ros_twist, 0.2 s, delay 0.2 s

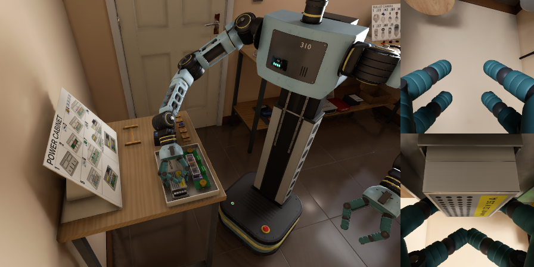R 587 -95 49, 33 67 -67, -90 44 0, 48, tips 19 -30 130, 19 34 131, -19 5 124, -19 -5 124. L 422 411 151, 76 -13 -64, 17 99 0, 30, tips 19 23 131, 19 -23 131, -19 -24 131, -19 23 131. Base. Camera 935 346 733, -56 -53 -64, -70 71 2

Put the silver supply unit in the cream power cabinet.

right_twist: {linear: {x: 0.001, y: 0.000, z: 0.010}, angular: {x: 0.00, y: 0.00, z: 0.00}}
right_gripper: {position: 0.056}
right_thumb: {thumb_x: -0.003, thumb_y: -0.025, thumb_z: 0.001}
right_index: {index_x: 0.000, index_y: 0.025, index_z: -0.004}
right_middle: {middle_x: 0.000, middle_y: 0.020, middle_z: 0.006}
right_ring: {ring_x: 0.000, ring_y: -0.025, ring_z: 0.011}
left_twist: {linear: {x: 0.000, y: 0.000, z: 0.000}, angular: {x: 0.00, y: 0.00, z: 0.00}}
left_gripper: {position: 0.030}
left_thumb: {thumb_x: 0.000, thumb_y: 0.000, thumb_z: 0.000}
left_index: {index_x: 0.000, index_y: 0.000, index_z: 0.000}
left_middle: {middle_x: 0.000, middle_y: 0.000, middle_z: 0.000}
left_ring: {ring_x: 0.000, ring_y: 0.000, ring_z: 0.000}
cmd_vel: {linear: {x: 0.000, y: 0.000}, angular: {z: 0.00}}
